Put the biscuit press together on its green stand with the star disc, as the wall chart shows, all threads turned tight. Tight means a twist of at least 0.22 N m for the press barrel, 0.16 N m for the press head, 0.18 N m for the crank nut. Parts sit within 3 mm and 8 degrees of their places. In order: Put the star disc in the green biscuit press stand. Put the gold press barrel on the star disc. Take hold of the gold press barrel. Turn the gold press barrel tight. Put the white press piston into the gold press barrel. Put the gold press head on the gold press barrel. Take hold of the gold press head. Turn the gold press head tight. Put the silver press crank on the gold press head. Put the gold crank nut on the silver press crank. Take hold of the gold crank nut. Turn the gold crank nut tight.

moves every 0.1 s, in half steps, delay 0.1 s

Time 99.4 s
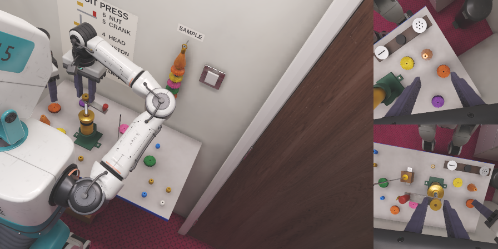C549 R459702430500600501403500524036e521651390 L416736458500600500431500572072e343676443

R500500500500404500500e499496498
R499500498500440500500
R500500500500478500500
hold
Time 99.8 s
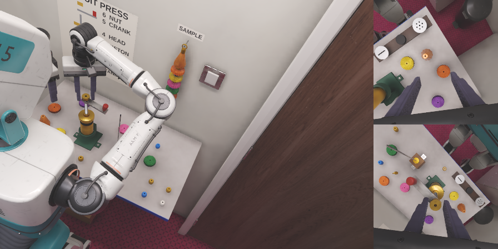C549 R459702430500600500405500469036e521652390 L416736458500600500431500572072e343676443

R500500500500500500481
hold
hold
hold
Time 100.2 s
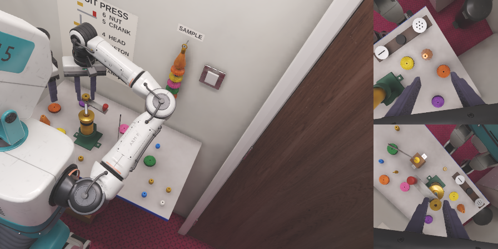C549 R459702430500600500405500469025e521652390 L416736458500600500431500572072e343676443

hold
hold
R500502500500508500500
R500502500500546500500
R500502500500584500500
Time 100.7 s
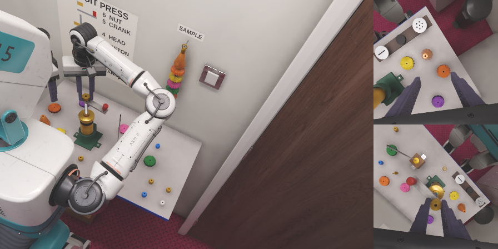C549 R459702430500600500404500471025e521652390 L416736458500600500431500572072e343676443

R500502500500602500500e496474489
R500502500500606500500
R500502500500606500500
R500502500500606500500e493474488
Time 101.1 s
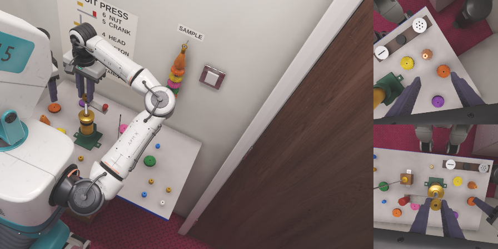C549 R459702430500600500413500549025e520647388 L416736458500600500431500572072e343676443

R500502500500606500500
R500502500500606500500
R500502500500606500500e492474486
R500500500500606500500
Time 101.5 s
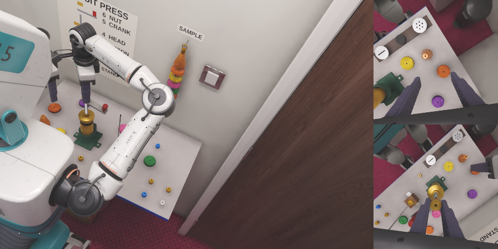C549 R459702430500600500474500597025e519642386 L416736458500600500431500572072e343676443

R500500500500606500500
R500500500500606500500e487470482
R500500500500604500500
R500500500500604500500
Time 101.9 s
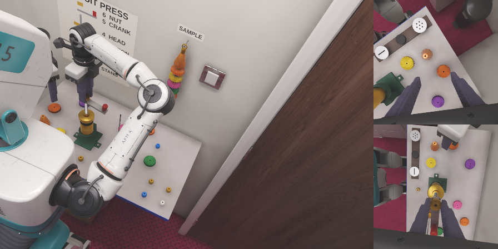C549 R459702430500600500543500590025e516636382 L416736458500600500431500572072e343676443

R500500500500606500500e484472481
R500500500500606500500
R500500500500606500500
R500500500500606500500e478470478
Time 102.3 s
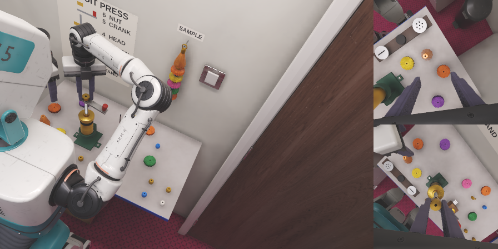C549 R459702430500600499597500523025e513630378 L416736458500600500431500572072e343676443

R500500500500606500500
R500500500500606500500
R500500500500606500500e470470476
R500500500500604500500
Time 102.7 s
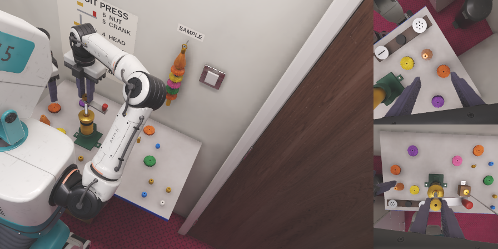C549 R459702430500600499584500446025e508624374 L416736458500600500431500572072e343676443

R500500500502604499500e475480482
R500500500502606499500e485490490
R500500500500606500500e496496498
R500500500500598500511e502500499
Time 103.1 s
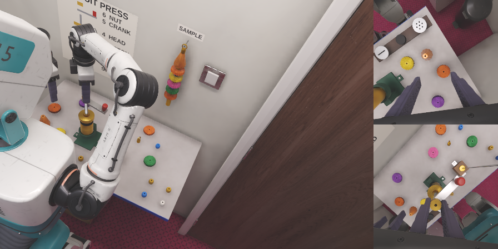C549 R459702430500600500520500402025e502619371 L416736458500600500431500572072e343676443

R500500500500562500500
R500500500500524500500
R498500501
hold
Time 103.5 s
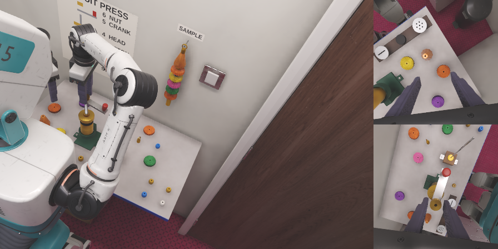C549 R459702430500600500482500402036e502619370 L416736458500600500431500572072e343676443

hold
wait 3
R500500500500456500500
R500500500500412500500
R502500499500398500500
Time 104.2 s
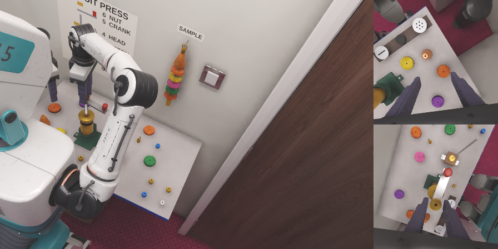C549 R459702430500600500495500400036e503620371 L416736458500600500431500572072e343676443

R500500500500396500500
R500500500500396500500
R500502500500396500500
R500502500500398500500
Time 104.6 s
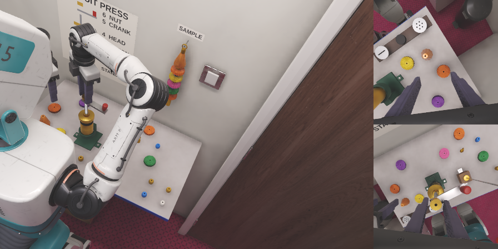C549 R459702430500600500567500426036e510626376 L416736458500600500431500572072e343676443

R500500500500398500500
R500500500500396500500e516524516
R500500500500396500500
R500500500500396500500
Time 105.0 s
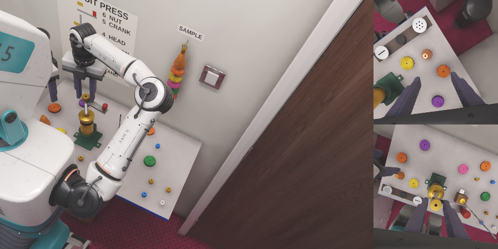C549 R459702430500600500599500485036e515633380 L416736458500600500431500572072e343676443

R500500500500396500500
R502500499500396500500
R500500500500398500500e509522511
R500502500500398500500
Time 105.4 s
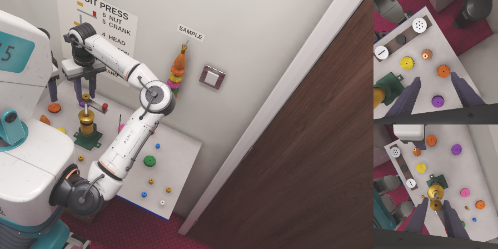C549 R459702430500600500580500560036e518639384 L416736458500600500431500572072e343676443

R500502500500396500500
R500500500500396500500
R500500500500396500500e503520512
R500500500499396498500
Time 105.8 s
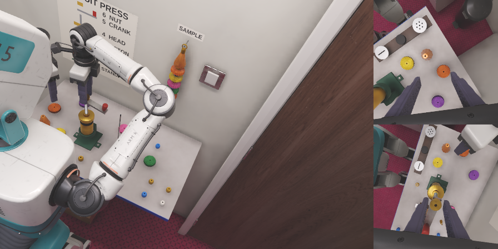C549 R459702430500600500505500600036e520645387 L416736458500600500431500572072e343676443

R500500500499396498500
R500500500500396500500
R500500500500396500500
R499500498500398500500e501518509
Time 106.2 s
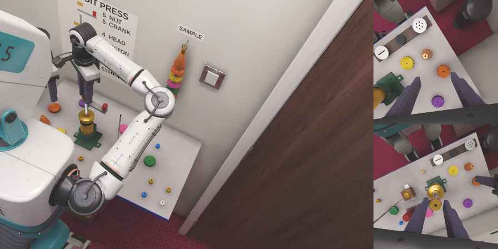C549 R459702430500600500441500580036e520650390 L416736458500600500431500572072e343676443

R497500499500404500500e499506503
R500502500500440500500
R501500502500478500500
hold
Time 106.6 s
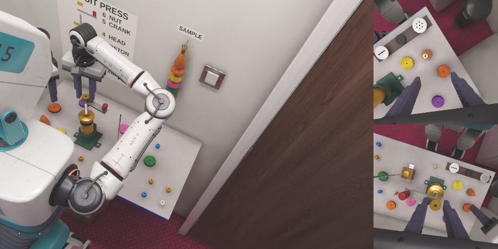C549 R459702430500600500402500521036e521652391 L416736458500600500431500572072e343676443

R500500500500500500481
hold
hold
hold
hold
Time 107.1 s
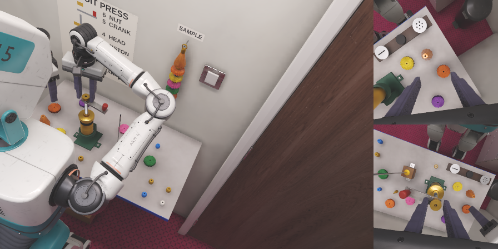C549 R459702430500600500401500517036e521652391 L416736458500600500431500572072e343676443

hold
R500500500500508500500
R500500500500544500500
R500500500500584500490e497476490
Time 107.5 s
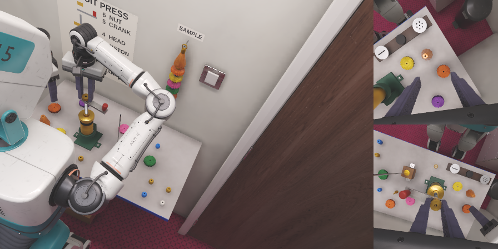C549 R459702430500600500402500518025e521652391 L416736458500600500431500572072e343676443

R500500500500600500500
R500500500500604500500
R500500500500604500500
R500500500500604500500e493472488
